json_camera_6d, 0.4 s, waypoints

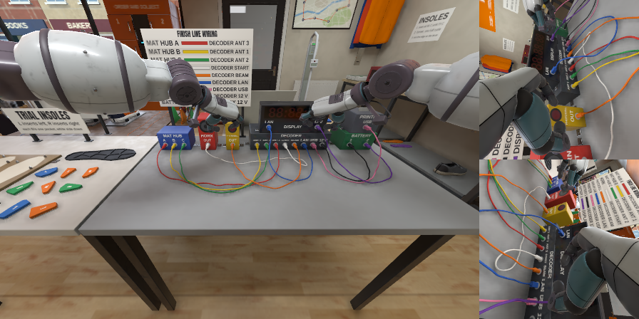R 304 -129 624, 16 37 92, -92 -27 27, 21, tips 24 29 133, 25 87 135, 8 55 93. L -61 -122 631, -14 37 92, -94 25 -24, 20, tips 24 -30 134, 25 -87 135, 9 -54 93. Base. Head 0 33. Camera 393, 0 -84 -55
{"right": {"position": [0.304, -0.129, 0.624], "rotation": [-0.345, 0.890, -0.298, -0.925, -0.268, 0.269], "gripper": 0.021, "thumb": [0.024, 0.029, 0.133], "index": [0.025, 0.087, 0.135], "middle": [0.008, 0.055, 0.093]}, "left": {"position": [-0.061, -0.122, 0.631], "rotation": [0.318, 0.896, -0.312, -0.938, 0.248, -0.243], "gripper": 0.020, "thumb": [0.024, -0.030, 0.134], "index": [0.025, -0.087, 0.135], "middle": [0.009, -0.054, 0.093]}, "base": [0.000, 0.000, 0.000], "head": [0.000, 0.577]}

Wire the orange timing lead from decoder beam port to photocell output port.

{"right": {"position": [0.407, -0.148, 0.543], "rotation": [-0.569, 0.821, -0.037, -0.731, -0.485, 0.480], "gripper": 0.021, "thumb": [0.024, 0.029, 0.133], "index": [0.025, 0.087, 0.135], "middle": [0.008, 0.054, 0.092]}, "left": {"position": [-0.130, -0.126, 0.562], "rotation": [0.547, 0.835, -0.058, -0.756, 0.462, -0.464], "gripper": 0.021, "thumb": [0.024, -0.029, 0.133], "index": [0.025, -0.087, 0.135], "middle": [0.009, -0.054, 0.093]}, "base": [0.000, 0.000, 0.000], "head": [-0.001, 0.577]}
